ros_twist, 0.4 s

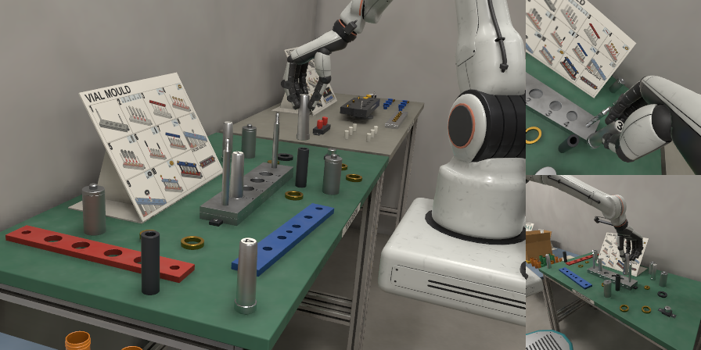R 534 -402 218, 1 -1 -100, 100 7 1, 17, tips 21 50 175, 30 88 178, 5 89 178, -18 83 173, -39 86 155. Base. Camera 31 1015 480, 38 -88 -30, -91 -41 5

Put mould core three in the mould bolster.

twist: {linear: {x: 0.065, y: 0.209, z: -0.044}, angular: {x: 0.00, y: 0.00, z: 0.00}}
gripper: {position: 0.002}
thumb: {thumb_x: 0.000, thumb_y: 0.000, thumb_z: 0.000}
index: {index_x: 0.000, index_y: 0.000, index_z: 0.000}
middle: {middle_x: 0.000, middle_y: 0.000, middle_z: 0.000}
ring: {ring_x: 0.000, ring_y: 0.000, ring_z: 0.000}
little: {little_x: 0.000, little_y: 0.000, little_z: 0.000}
cmd_vel: {linear: {x: 0.000, y: 0.000}, angular: {z: 0.000}}
